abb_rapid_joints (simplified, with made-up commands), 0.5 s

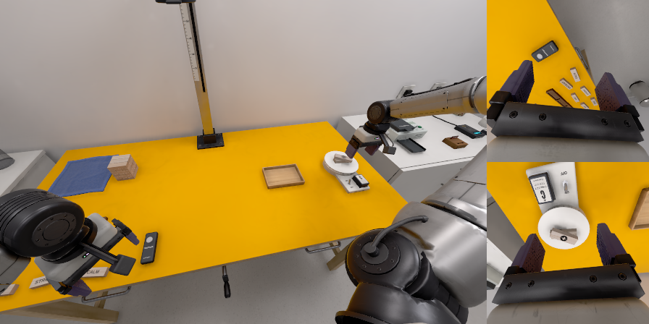R joints 36 133 -86 96 129 -53 -1, 63 -747 173, 0 0 -100, 75 67 0, 80. L joints 94 13 -84 92 94 -97 80, 498 -26 234, 0 0 -100, 0 100 0, 94. Torso joints 279. Base. Camera 201 -70 631, 36 -61 -71, -86 -50 0
T_ROB_R: MoveAbsJ [35.5,133.5,-86.1,96.5,128.7,-52.7,-1.1], v10, fine, tool0;
T_ROB_R: g_MoveTo 79.6;
T_ROB_L: MoveAbsJ [94.2,12.7,-84.0,92.1,94.3,-96.7,79.9], v10, fine, tool0;
T_ROB_L: g_MoveTo 94.0;
Set_torso [278.7];
Set_base [0.0,0.0,0.0];

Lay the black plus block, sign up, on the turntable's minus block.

Stop;
